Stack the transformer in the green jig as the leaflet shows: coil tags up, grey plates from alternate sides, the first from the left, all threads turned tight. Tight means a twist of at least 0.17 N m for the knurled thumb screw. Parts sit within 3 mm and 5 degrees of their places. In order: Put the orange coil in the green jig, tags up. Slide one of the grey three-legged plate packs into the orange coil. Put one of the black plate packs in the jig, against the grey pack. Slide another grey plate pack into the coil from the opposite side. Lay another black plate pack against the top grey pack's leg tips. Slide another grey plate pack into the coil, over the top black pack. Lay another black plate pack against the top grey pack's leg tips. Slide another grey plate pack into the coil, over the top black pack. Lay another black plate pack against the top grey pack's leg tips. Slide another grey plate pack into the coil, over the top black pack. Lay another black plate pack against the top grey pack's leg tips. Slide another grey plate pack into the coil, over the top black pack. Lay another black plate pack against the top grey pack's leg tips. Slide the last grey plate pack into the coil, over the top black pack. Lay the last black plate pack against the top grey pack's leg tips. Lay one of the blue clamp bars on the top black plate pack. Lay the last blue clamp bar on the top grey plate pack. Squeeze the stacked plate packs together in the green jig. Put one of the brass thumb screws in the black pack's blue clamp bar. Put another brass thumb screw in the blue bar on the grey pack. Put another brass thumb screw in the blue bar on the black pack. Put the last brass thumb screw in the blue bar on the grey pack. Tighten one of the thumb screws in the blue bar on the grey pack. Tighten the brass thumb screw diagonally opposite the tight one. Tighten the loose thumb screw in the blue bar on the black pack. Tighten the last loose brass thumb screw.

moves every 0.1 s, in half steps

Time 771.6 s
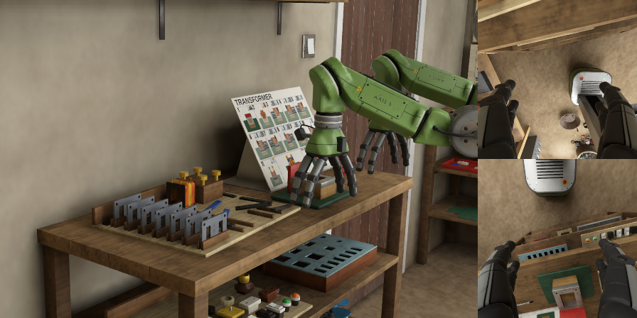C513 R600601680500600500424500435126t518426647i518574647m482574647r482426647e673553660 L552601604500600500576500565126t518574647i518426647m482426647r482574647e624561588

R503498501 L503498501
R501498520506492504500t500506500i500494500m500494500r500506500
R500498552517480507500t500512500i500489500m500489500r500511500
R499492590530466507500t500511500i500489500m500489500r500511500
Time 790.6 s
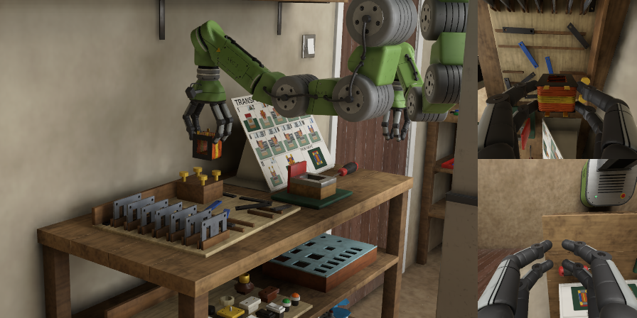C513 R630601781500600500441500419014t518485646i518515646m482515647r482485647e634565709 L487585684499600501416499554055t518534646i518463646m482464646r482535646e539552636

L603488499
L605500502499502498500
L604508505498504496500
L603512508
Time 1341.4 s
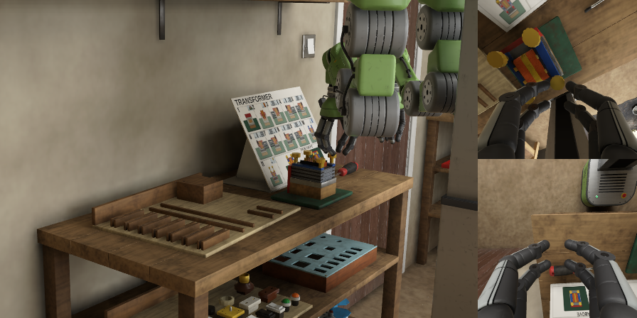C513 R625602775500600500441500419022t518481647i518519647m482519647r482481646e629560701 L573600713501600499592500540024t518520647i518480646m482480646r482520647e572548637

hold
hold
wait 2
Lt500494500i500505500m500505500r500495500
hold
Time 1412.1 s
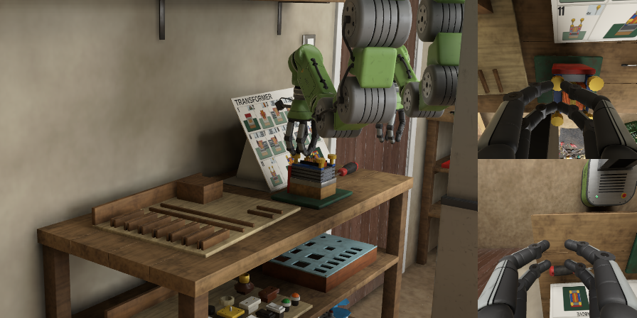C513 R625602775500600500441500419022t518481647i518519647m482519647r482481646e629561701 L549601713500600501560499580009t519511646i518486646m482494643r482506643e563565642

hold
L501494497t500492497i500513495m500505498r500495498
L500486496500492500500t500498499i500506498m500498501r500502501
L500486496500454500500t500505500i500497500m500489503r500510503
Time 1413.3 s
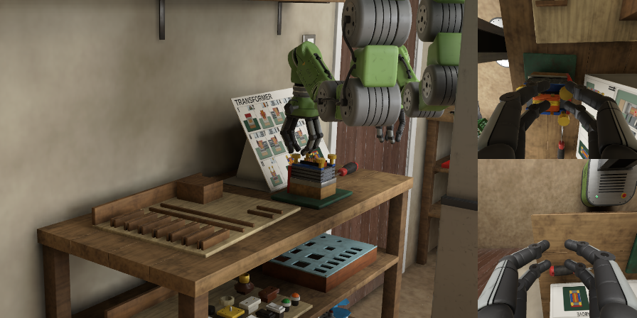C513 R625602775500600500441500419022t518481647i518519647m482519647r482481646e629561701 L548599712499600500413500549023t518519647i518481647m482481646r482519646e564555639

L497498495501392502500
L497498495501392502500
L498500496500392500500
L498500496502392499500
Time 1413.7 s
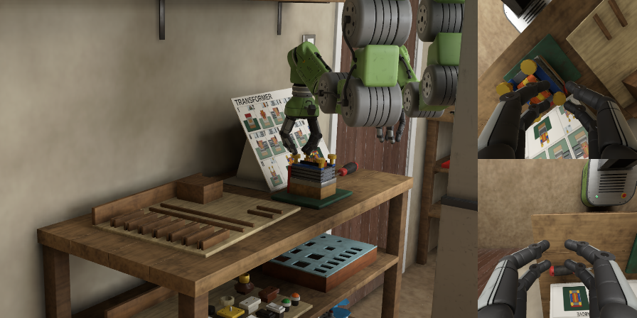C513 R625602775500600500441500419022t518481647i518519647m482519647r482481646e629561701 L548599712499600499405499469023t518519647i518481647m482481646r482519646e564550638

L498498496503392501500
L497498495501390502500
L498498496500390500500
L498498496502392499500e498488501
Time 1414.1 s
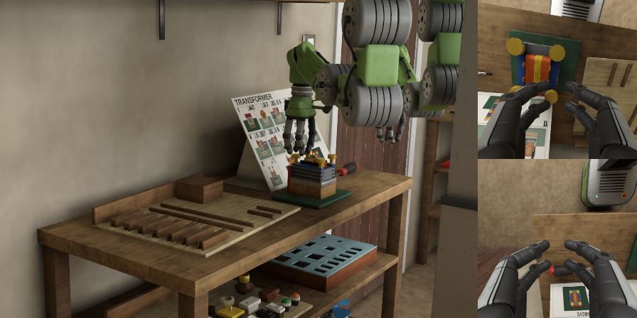C513 R625602775500600500441500419022t518481647i518519647m482519647r482481646e629561701 L547599712499600499450499413023t518519647i518481647m482481646r482519646e564545637

L497498495502392499500e498502501
L497498495501392502500e498502501
L497500495501392502500e498500501
L500498496502392499500e498500501
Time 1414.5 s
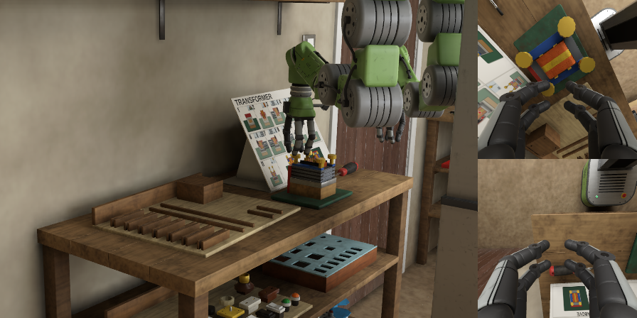C513 R625602775500600500441500419022t518481647i518519647m482519647r482481646e629561701 L546599711499600499540500409023t518519647i518481647m482481646r482519646e564545637

L500498496500392500500e498502501
L498498496501390502500e498500501
L498500496501392502500e499500498
L500500496502392499500e500502500
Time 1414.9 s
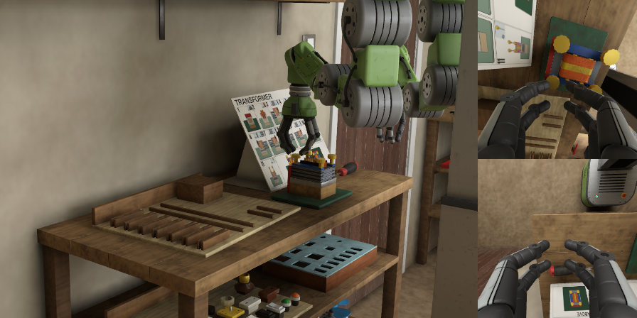C513 R625602775500600500441500419022t518481647i518519647m482519647r482481646e629561701 L546599711500600499595500469023t518519647i518481647m482481646r482519646e563545637

L500500496502398499500e500502500
L500506496501438502500
L501512497501478502500
L501508497
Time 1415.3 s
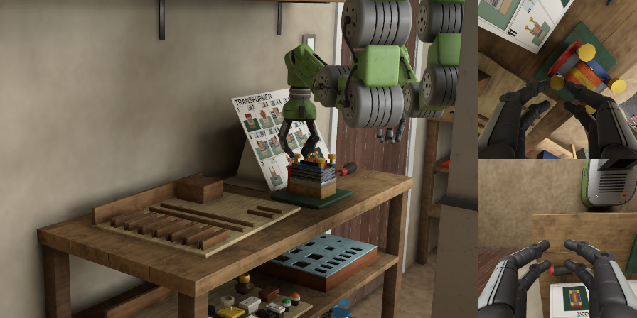C513 R625602775500600500441500419022t518481647i518519647m482519647r482481646e629561701 L546601711500600500600500507023t518519647i518481647m482481646r482519646e563546636

L501502497
hold
hold
Lt500497500i500503500m500502500r500498500
Lt500495500i500505500m500505500r500495500
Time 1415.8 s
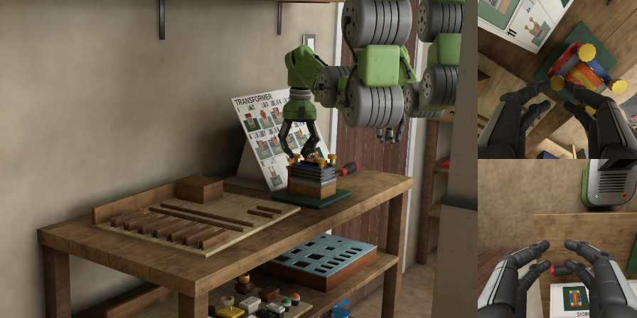C513 R625602775500600500441500419022t518481647i518519647m482519647r482481646e629561701 L546601711500600500600500507022t518519646i518481647m482481646r482519646e563546636

Lt500495500i500505500
Lt500501500i500500499m500505500r500495500
Lt500497499i500505498m500503499r500497499
Lt500494497i500510496m500507497r500494497
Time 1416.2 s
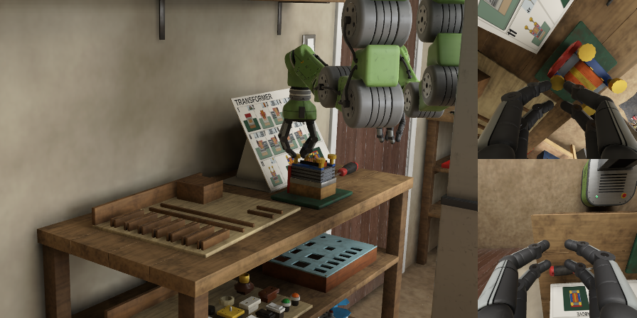C513 R625602775500600500441500419022t518481647i518519647m482519647r482481646e629561701 L546601711500600500600500507016t518516646i518484646m482487646r482513646e563546636

L499498498500508500500
L495500498500542500500t500495498i500509497m500505498r500495498
L488500499499580498500t500496499i500509497m500504498r500496498
L487500502499598498500t500495499i500510497m500504499r500496499
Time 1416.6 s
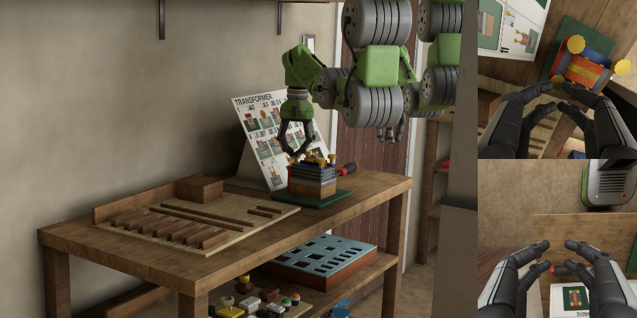C513 R625602775500600500441500419022t518481647i518519647m482519647r482481646e629561701 L544601711500600500594500466010t518512645i518486646m482493643r482507643e563547637

L487500505500600500500i500512496m500504498r500495498
L490500507500600500500t500494498i500513495m500505498r500495498
L491500509500600500500t500493497i500514494m500506497r500494497
L494500510500602500500t500492497i500515494m500507497r500493497
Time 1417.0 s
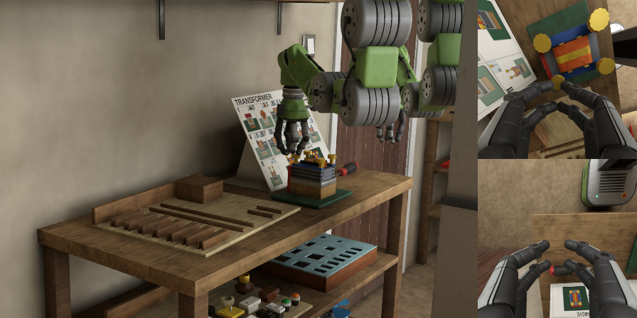C513 R625602775500600500441500419022t518481647i518519647m482519647r482481646e629561701 L541601714500600500544500410009t519512645i518486646m482494643r482506643e561550640

L497500511500600500500
L499500512500600500500
L504500512500600500500t500492496
L505500511500600500500
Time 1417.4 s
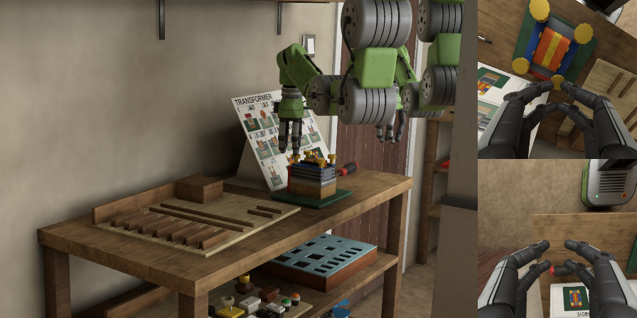C513 R625602775500600500441500419022t518481647i518519647m482519647r482481646e629561701 L541601717500600500470500405009t519511646i518486646m482494643r482506643e560552643

L509500509500600500500
L511500508500600500500
L513500507500600500500
L514500502500600500500
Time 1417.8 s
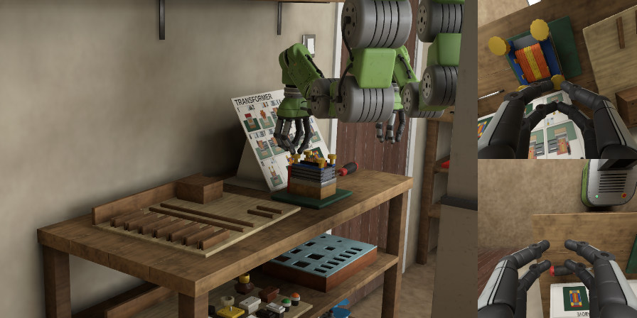C513 R625602775500600500441500419022t518481647i518519647m482519647r482481646e629561701 L543601720500600500412500452009t519512645i518487646m482494643r482506643e561554646

L513500500500594500500
L508500498500558500500
hold
L500500496500504500500
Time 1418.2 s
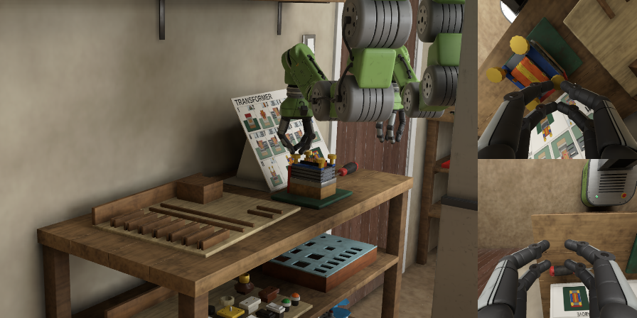C513 R625602775500600500441500419022t518481647i518519647m482519647r482481646e629561701 L545601721500600500401500485009t519512645i518487646m482494643r482506643e561556647

hold
hold
L504502494500522500500t499489495i500519491m500511495r500489495
L508504494501546502500t499480489i500532481m500523486r500477486
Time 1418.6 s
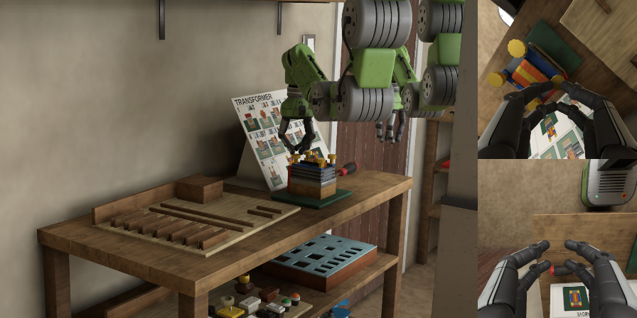C513 R625602775500600500441500419022t518481647i518519647m482519647r482481646e629561701 L545601721500600500400500493009t519512645i518487646m482494643r482506643e561556647

L508504494501554502500t499477488i500535479m500525484r500474484
L508504494500556500500t499477487i500536478m500526483r500474483
L507504492498556501500t499476486i500536477r500474483
L507504492500556500500i500537476m500527482r500473482
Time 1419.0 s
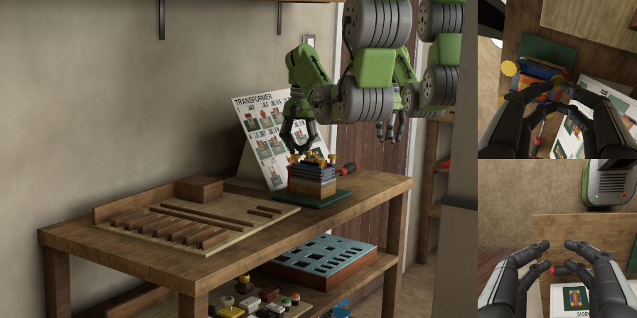C513 R625602775500600500441500419022t518481647i518519647m482519647r482481646e629561701 L547601720500600500406500534009t519512645i518487646m482495643r482505642e562558647

L506504490500556500500t499474485i500538475m500528481r500472481
L506504490500556500500t499474484i500539474m500529480r500471480
L506504490500556500500
L503504489500556500500
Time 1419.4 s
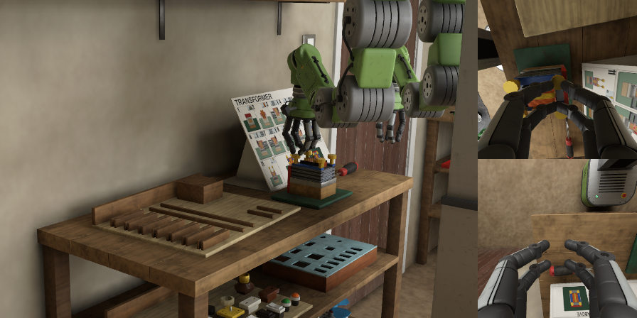C513 R625602775500600500441500419022t518481647i518519647m482519647r482481646e629561701 L549601719500600501428500569009t520512645i518487646m482495643r482505642e563560646

L503504487500556500500
L503504487500556500500
L503504489500558500500e504502494
L503504489500558500500e504500494
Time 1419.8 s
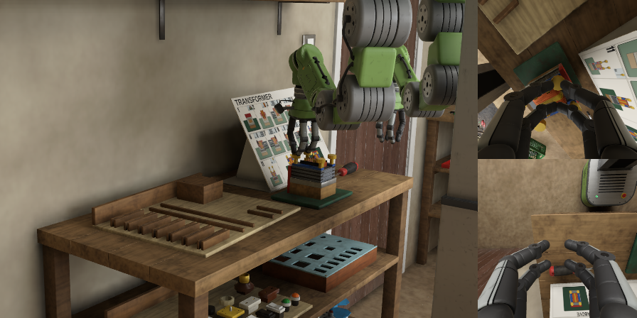C513 R625601775500600500441500419022t518481647i518519647m482519647r482481646e629561701 L550601717500600500468500595009t520511645i518487646m482495643r482505642e563561645

L501504488500556500500
L501504488500556500500
L498504487500558500500
L496504488500554500500
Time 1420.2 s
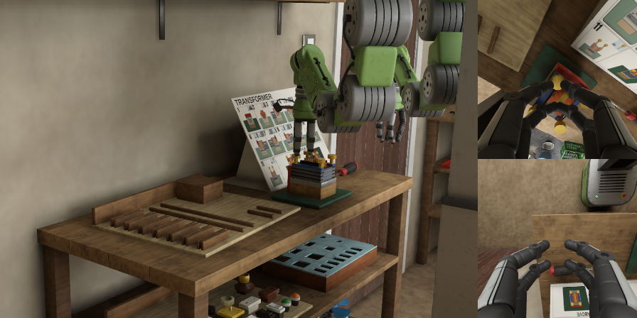C513 R625602775500600500441500419022t518481647i518519647m482519647r482481646e629561701 L550601715500600500509500600009t520512645i518487646m482495643r482505642e564562643

L496504493499534498500
Le501486493
Le500484491
hold
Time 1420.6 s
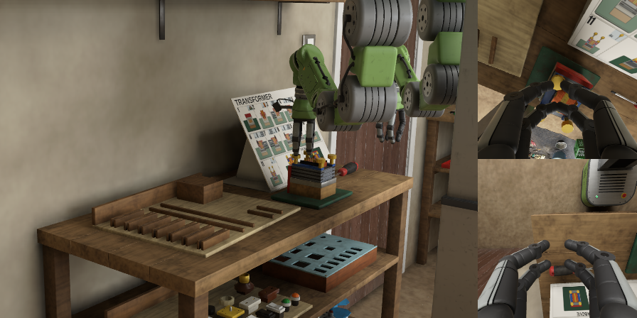C513 R625602775500600500441500419022t518481647i518519647m482519647r482481646e629561701 L550601715500600500518500598009t520511645i518487646m482495643r482505642e564561643

hold
hold
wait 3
L497504495502516499500
L496504493503532501500
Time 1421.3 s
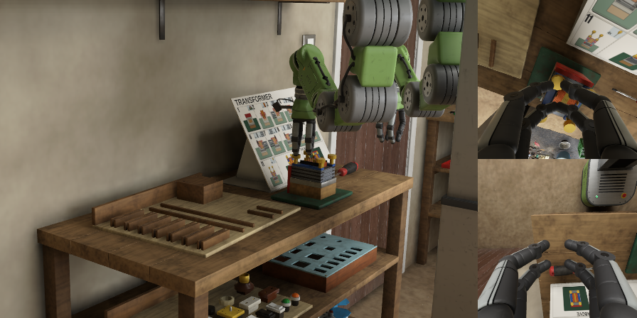C513 R625602775500600500441500419022t518481647i518519647m482519647r482481646e629561701 L550601714500600500526500597009t520511645i518487646m482495643r482505642e564561642

L496504493500536500500
L496504493500534500500
L497504495502522499500
hold
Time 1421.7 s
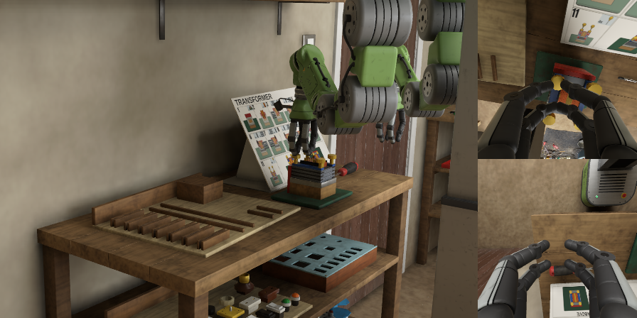C513 R625602775500600500441500419022t518481647i518519647m482519647r482481646e629561701 L550601714500600501543500590009t520512645i518487646m482495643r482505642e564563642

hold
hold
hold
L499500498500500500500
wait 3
L501498497500500500500
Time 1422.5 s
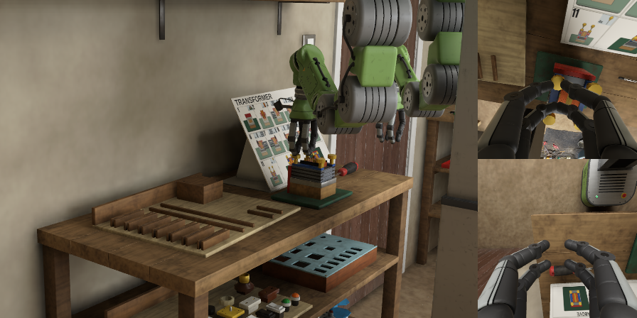C513 R625602775500600500441500419022t518481647i518519647m482519647r482481646e629561701 L550601714500600500543500590009t520512645i518487646m482495643r482505642e564563642

hold
Lm500528480r500472480
Li500540473m500528479
Li500539475m500526481r500474481
Lt498487492i500524486m500511491r500489491
Lt499510500i500496498m500483502r500517502
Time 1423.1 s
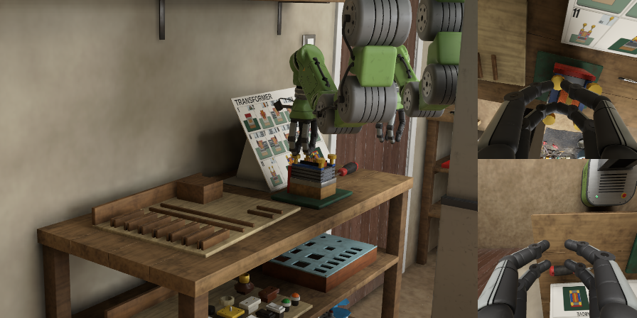C513 R625602775500600500441500419022t518481647i518519647m482519647r482481646e629561701 L550601714500600500542500591009t520512645i518487646m482495642r482505642e564563642

Lt499525502i500477501m500465505r500535505
Lt499528502i500472501m500465505r500535505
Lt499517501i500478502m500478503r500522503
Lt499505500i500492500m500492500r500508500
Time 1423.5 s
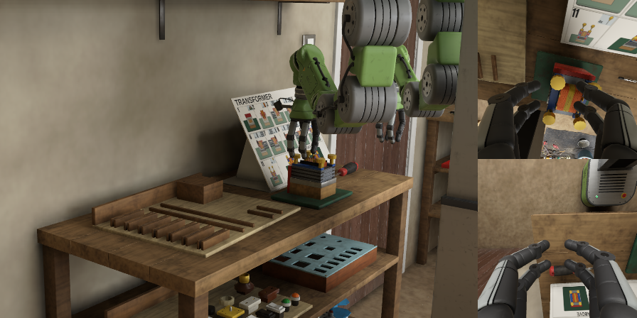C513 R625602775500600500441500419022t518481647i518519647m482519647r482481646e629561701 L550601714500600500543500590059t519538647i518463647m482462647r482538646e564563642

hold
Lm500501500r500499500
Lm500501500r500499500
L498494496502502499500
L497488495502500499500
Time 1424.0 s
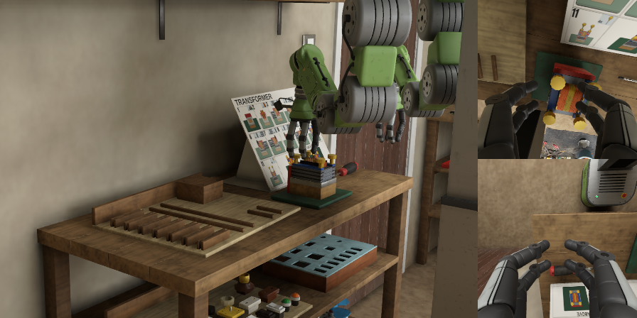C513 R625602775500600500441500419022t518481647i518519647m482519647r482481646e629561701 L550600714500600500543500590061t518538647i518462647m482460647r482539647e564563641

L498480492500494500500m500501500r500499500
L492474484500482500500
L485468476500468500500
L477468464499452498500m500501500r500499500
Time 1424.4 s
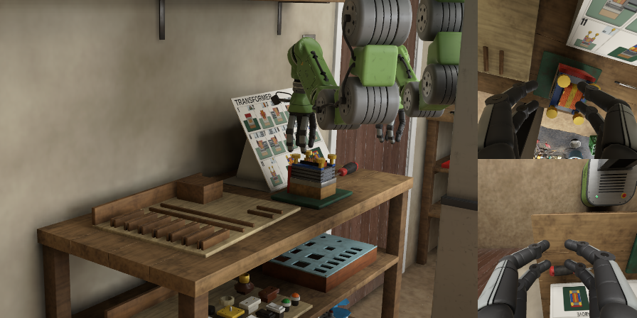C513 R625602775500600500441500419022t518481647i518519647m482519647r482481646e629561701 L548596712500600501534499594061t518538647i518462647m482461647r482539647e563559639

L470468455499440498500
L465470450498434501500
L466472452498434501500
L471474456500440500500
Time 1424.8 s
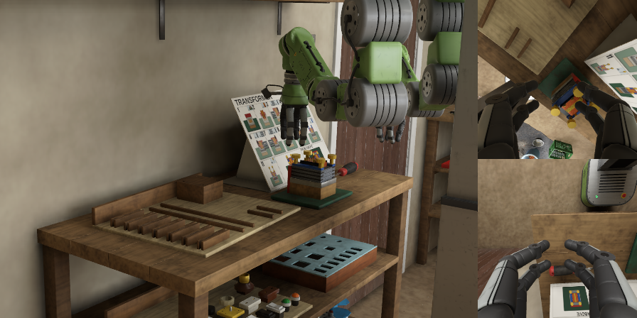C513 R625602775500600500441500419022t518481647i518519647m482519647r482481646e629561701 L541589701500600501483499598061t518538647i518462647m482462647r482538647e562553631

L476478463500450500500
L482486473498464501500
L489492483497478499500
L495496491499490498500
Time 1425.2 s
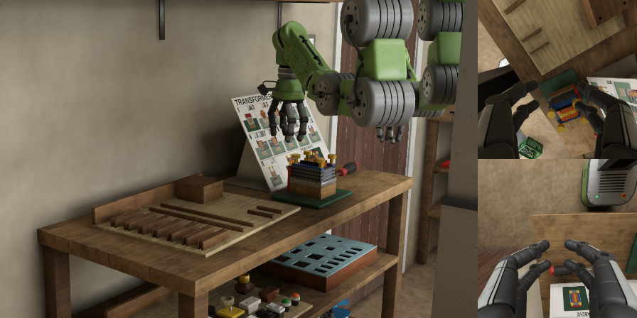C513 R625602775500600500441500419022t518481647i518519647m482519647r482481646e629561701 L537585695500600501455499589061t518538647i518462647m482462647r482538647e561549627

L499498494
hold
hold
hold
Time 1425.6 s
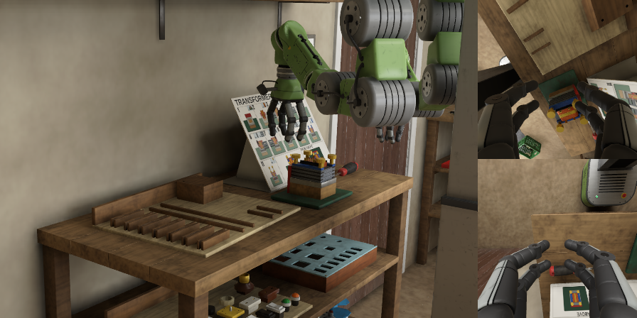C513 R625602775500600500441500419022t518481647i518519647m482519647r482481646e629561701 L536585695500600501454500589061t518538647i518462647m482462647r482538647e561548626

hold
hold
hold
hold
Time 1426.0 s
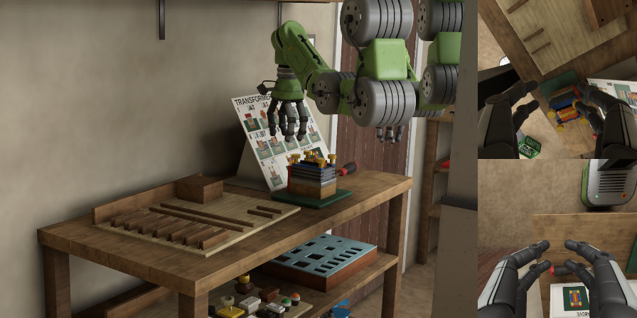C513 R625602775500600500441500419022t518481647i518519647m482519647r482481646e629561701 L536585695500600500454500589061t518538647i518462647m482462647r482538647e561548626

hold
hold
hold
hold
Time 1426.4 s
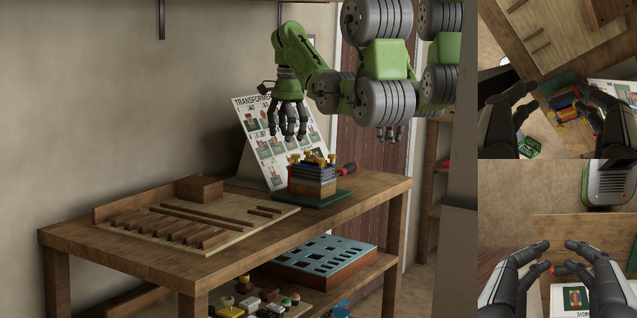C513 R625602775500600500441500419022t518481647i518519647m482519647r482481646e629561701 L536585695500600500454500589061t518538647i518462647m482462647r482538647e561548626

done
